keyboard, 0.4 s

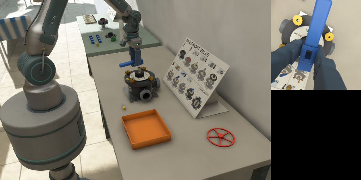R -34 557 1189, 1 100 0, -44 0 90, 29. Base. Camera 749, -3 53 85, 100 5 0

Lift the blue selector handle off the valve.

> a79 f26 w1 q39 x29
